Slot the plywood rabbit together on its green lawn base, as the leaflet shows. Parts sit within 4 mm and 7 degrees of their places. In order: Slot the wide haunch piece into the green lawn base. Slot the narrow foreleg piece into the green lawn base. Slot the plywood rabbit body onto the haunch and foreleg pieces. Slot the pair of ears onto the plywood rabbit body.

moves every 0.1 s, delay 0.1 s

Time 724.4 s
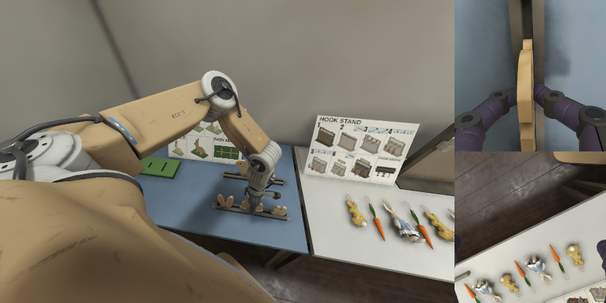C545 R633571239500600500424500565126t500426646i500574647e605487190 L524651319500600501482501402002t500509646i500490647e490541336 E540546

L497473502500499500500e497477503
L491467512500494500500i500536477
L485468523500488500500
L479480534499484500500
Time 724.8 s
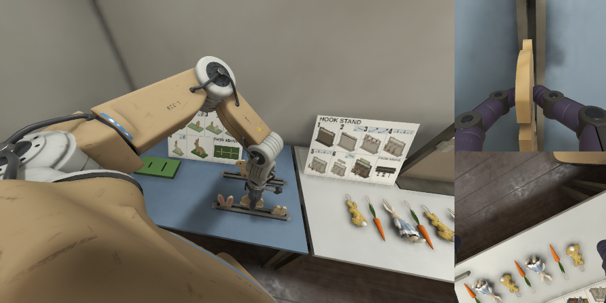C545 R633571239500600500424500565126t500426646i500574647e605487190 L523642322500600501486501401001t500508645i500490646e487533338 E540546

L474490541499482500500
L468497542500482501500e460505519
L464498540501482501500
L460499534500481500500e456507514
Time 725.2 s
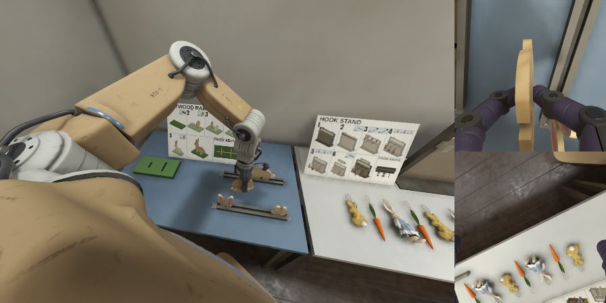C545 R633570239500600500424500565126t500426646i500574647e605487190 L513636337500600500510500401001t500508645i500490646e473530345 E540546

L457498529500481500500e454508511
L453498526501482501500
L453498523501482501500e455507504
L453497520500482500500e452506501
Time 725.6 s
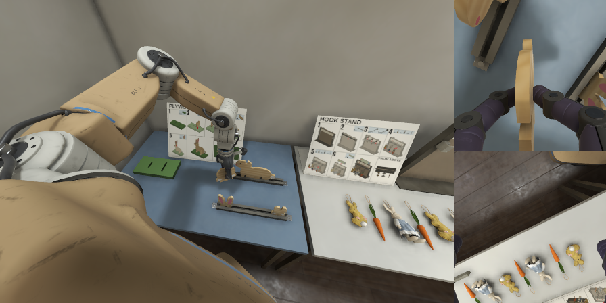C545 R633570239500600500424500565126t500426646i500574647e606487190 L495636351500600500537500407001t500508645i500490646e453532350 E540546

L451498519500482500500e454507497
L451498518501482500500e454509494
L451498516501482501500
L451497514500482501500
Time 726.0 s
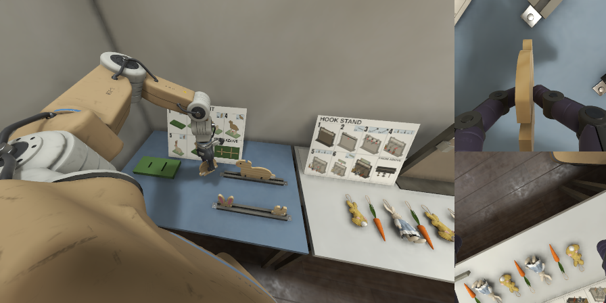C545 R634570239500600500424500565126t500426646i500574647e606487190 L475636359500600500561500420001t500508645i500490646e432535349 E540546

L450497514500481501500
L449497514500481501500
L451497513501482500500
L450497514501482500500
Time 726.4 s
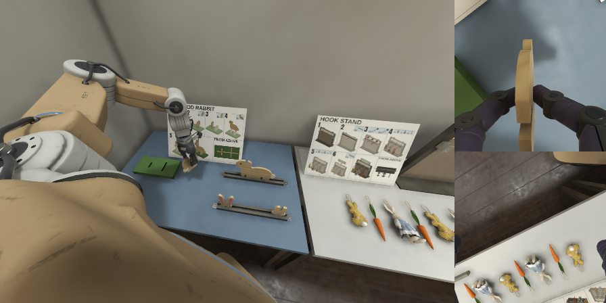C545 R634570239500600500424500565126t500426646i500574647e606487190 L454635366499600500580501440001t500508645i500490646e415537344 E540546

L450497514500482501500
L451498513500482501500
L452499513501482501500
L456503512501483501500
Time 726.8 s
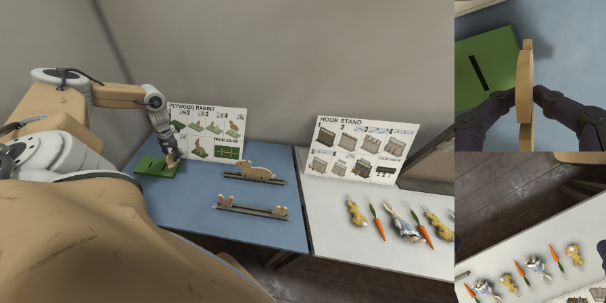C545 R634570239500600500424500565126t500426646i500574647e606487190 L433635373499600499593500464001t500508645i500490646e404538337 E540546

L462508510501486501500
L474513506501491501500
L486516503
L495510500
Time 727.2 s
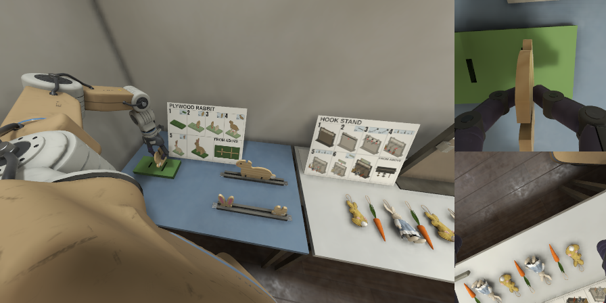C545 R634570239500600500424500565126t500426646i500574647e606487190 L417639377499600500599501483001t500508645i500490646e401540335 E540546

hold
hold
L500498499
hold
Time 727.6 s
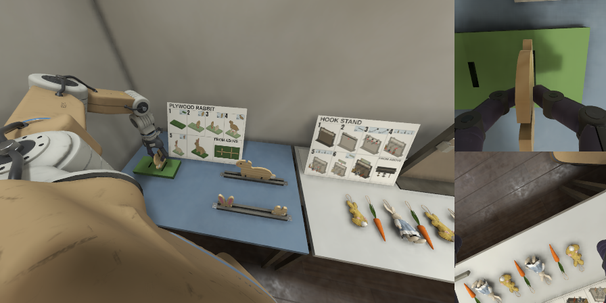C545 R634570239500600500424500565126t500426646i500574647e606487190 L416642378498600500599502483001t500508645i500490646e402541335 E540546

hold
L502500498500500501500
L502502498
L502503498500499501500
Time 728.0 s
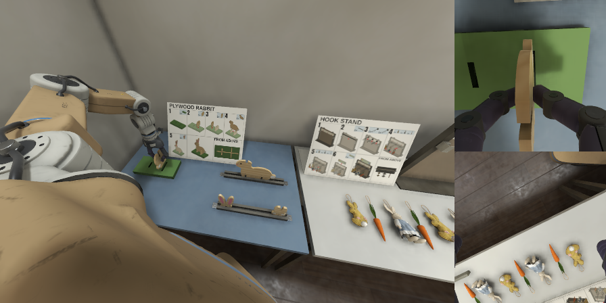C545 R634570239500600500424500565126t500426646i500574647e606487190 L416642378497600500599502483001t500508645i500490646e402541335 E540546

L502503498500499501500
L501503498
L500503498
L500504498
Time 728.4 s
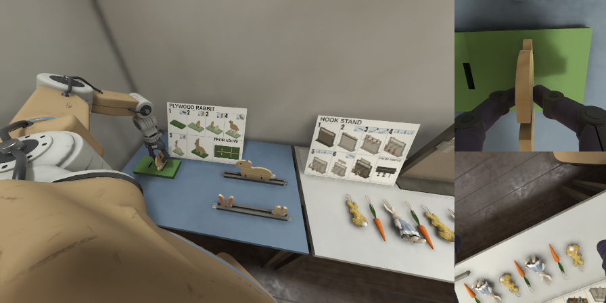C545 R634570239500600500424500565126t500426646i500574647e606487190 L416644377496600500599504484001t500508645i500490646e404541336 E540546

L500503499
L500503499
L500503499
L500503498
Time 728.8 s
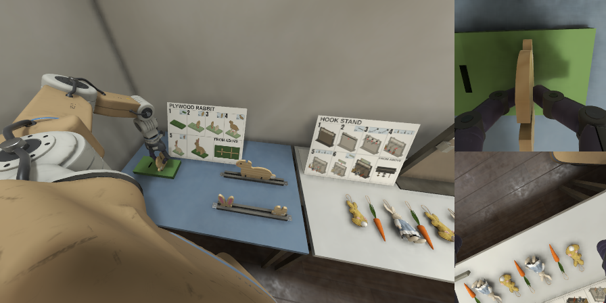C545 R634570239500600500424500565126t500426646i500574647e606487190 L417647377496600500599503484001t500508645i500490646e405542337 E540546

L500503498
L500504498
L500504499
L501503499
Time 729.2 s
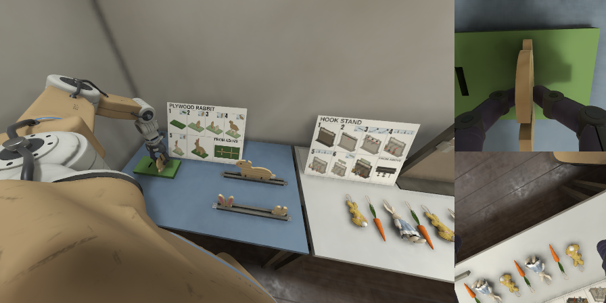C545 R634570239500600500424500565126t500426646i500574647e606487190 L416649377496600500599503484001t500508645i500490646e406543338 E540546

L501502499
L500501499
hold
L500498499
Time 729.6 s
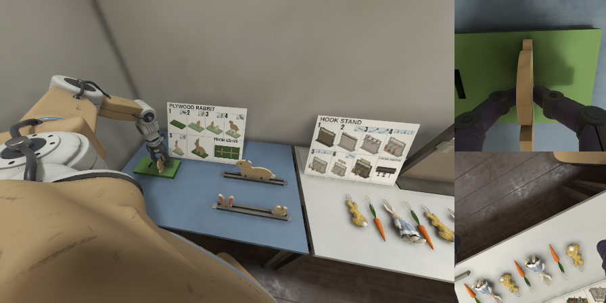C545 R634570239500600500424500565126t500426646i500574647e606487191 L417650377496600500599503484001t500508645i500490646e406543338 E540546

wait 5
L500498499t500486493i500524487
L500497499t500498499i500505499
Lt500502500i500498500
Lt500503500i500496500
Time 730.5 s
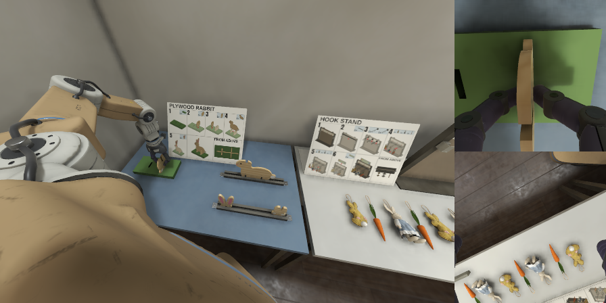C545 R634570239500600500424500565126t500426646i500574647e606487191 L417650377496600500599503484002t500509646i500490646e406543338 E540546

Lt500507500i500492500
Lt500514500i500487500
Lt500512500i500490500
Lt500507500i500494500
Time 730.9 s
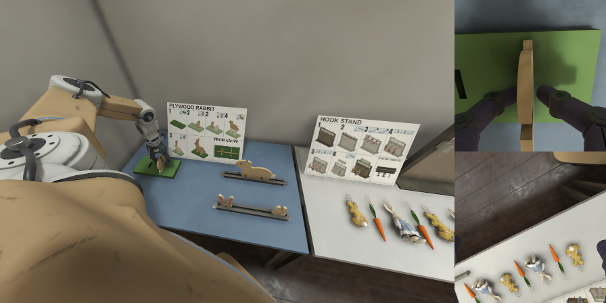C545 R634570239500600500424500565126t500426646i500574647e606487190 L417650377496600500599503484017t500517646i500483647e406543338 E540546

L500498498
L501498497
hold
hold
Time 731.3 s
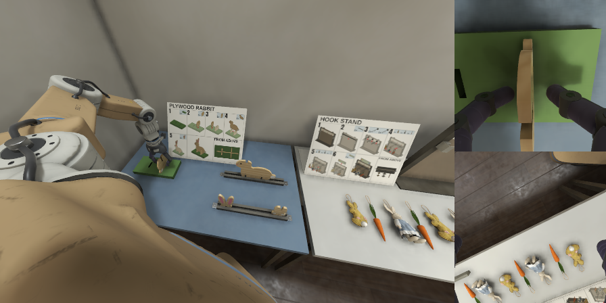C545 R634570239500600500424500565126t500426646i500574647e606487190 L417650377496600500599503484030t500524646i500477647e406543338 E540546

hold
L500484498
L500468498
L501454498501497500500
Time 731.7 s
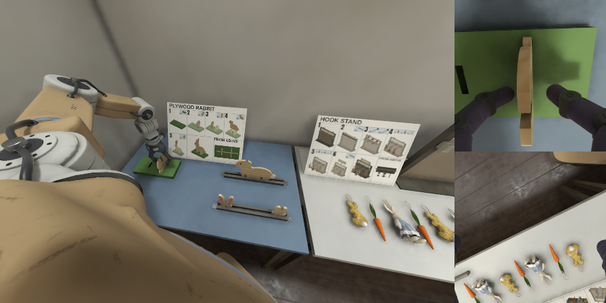C545 R634570239500600500424500565126t500426646i500574647e606487190 L417646377497600500599503484030t500524646i500477647e405542337 E540546

L503449497500493501500
L513449493500489500500
L526456487499486500500
L538472481499484500500
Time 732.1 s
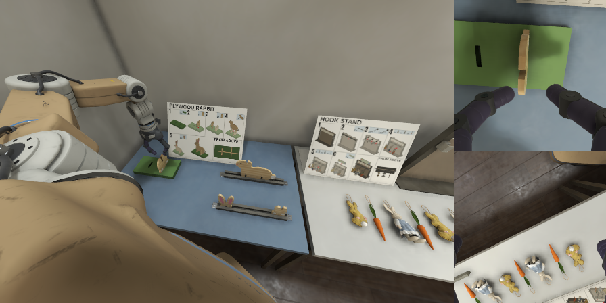C545 R634570239500600500424500565126t500426646i500574647e606487191 L421626375497600501600503496030t500524646i500477647e398539332 E540546

L548486477500484500500
L552495474500484500500
L553498474499484500500
Re500500503 L553499474499484499500e529492520
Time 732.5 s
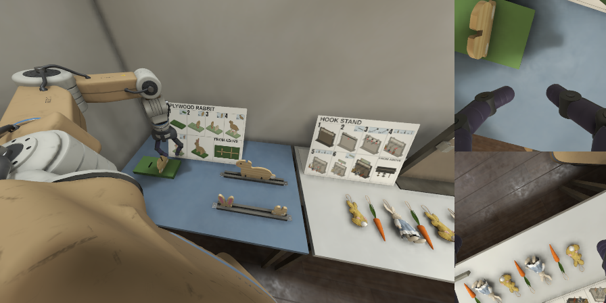C545 R634570239500600500424500565126t500426646i500574647e606487191 L440621366496600501598504519030t500524646i500477647e401537335 E540546

L554499474500484499500e532491521
L552499474500484499500e537489520
L553499474500484499500e542490520
L552498475500484499500e548489517
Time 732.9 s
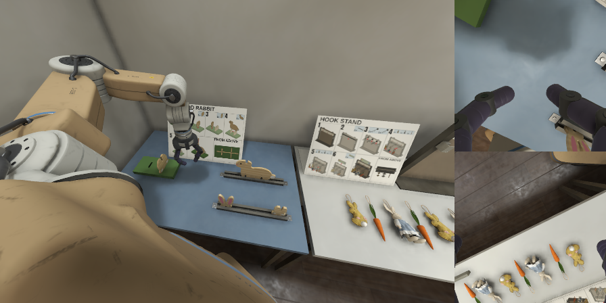C545 R634570239500600500424500565126t500426646i500574647e606487191 L463622356497600500591503541030t500524646i500477647e415533343 E540546

L551499474500484499500e552489514
L552499474500484499500e555491511
L552499475500484499500
L551499475500484499500
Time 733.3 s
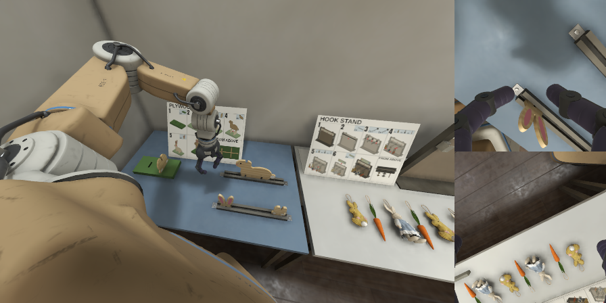C545 R634570239500600500424500565126t500426646i500574647e606487190 L484621345497600500579502561030t500524646i500477647e436529350 E540546

L552499475500484499500
L550499475500484499500e554497494
L551499475500484499500e555493489
L551499475501484499500e552497486
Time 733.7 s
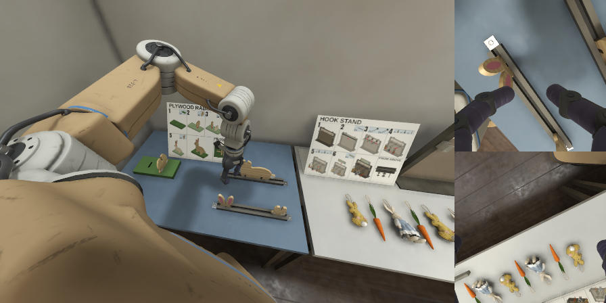C545 R633570239500600500424500565126t500426646i500574647e606487190 L506622334497600500563502578030t500524646i500477647e459528349 E540546

L551499476501484498500e551503481
L551499476500484499500
L551499475500484499500
L551500475500484499500e547502468
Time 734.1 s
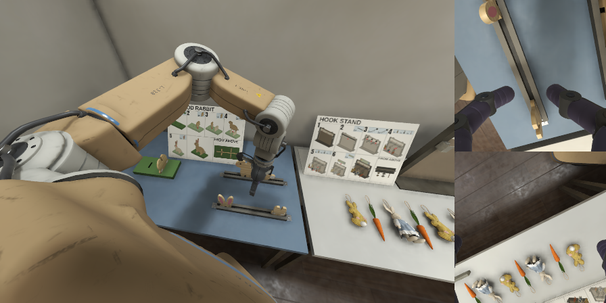C545 R633571239500600500424500565126t500426646i500574647e605487190 L529622324498600500543501590030t500524646i500477647e481529341 E540546

L549502476501485499500e544501465
L542512480501486498500
L532522484501487498500
L518527492501492499500
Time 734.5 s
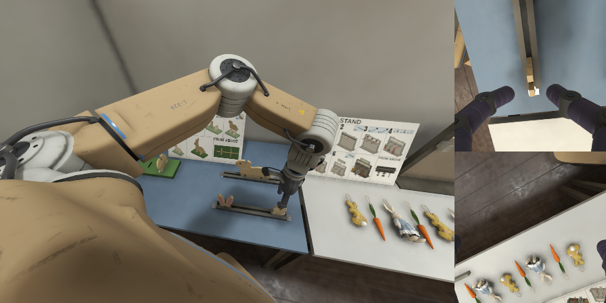C545 R633570239500600500424500565126t500426646i500574647e605487191 L548626315499600500523500597030t500524646i500477647e499531327 E540546

L507524497500497499500
L500514499
L498505500
hold
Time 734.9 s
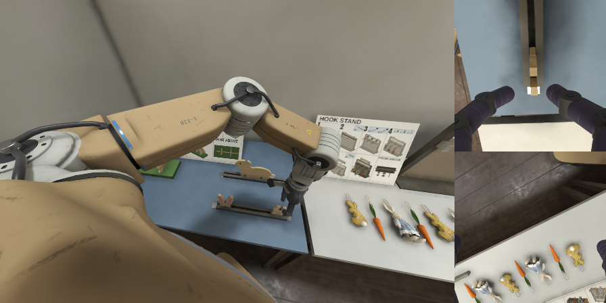C545 R633570239500600500424500565126t500426646i500574647e605487190 L552634313499600500517500598030t500524646i500477647e505539321 E540546

hold
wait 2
L498499501
L497499501
hold
